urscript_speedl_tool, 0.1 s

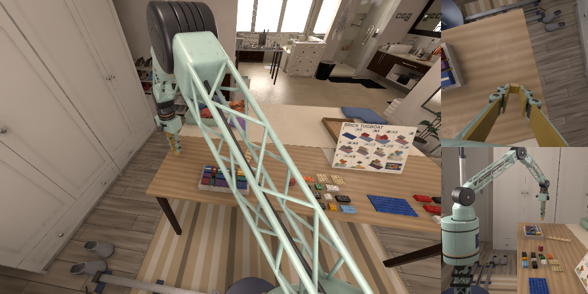R -292 664 719, -1 100 2, -86 -2 52, 26. Base. Camera 783, 0 67 74, 100 0 0

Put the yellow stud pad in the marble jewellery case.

speedl(in_tool([-0.012, -0.226, -0.012, 0.00, 0.00, 0.88]), a=5)
rq_move(255)
set_base([0.000, 0.000, 0.00])
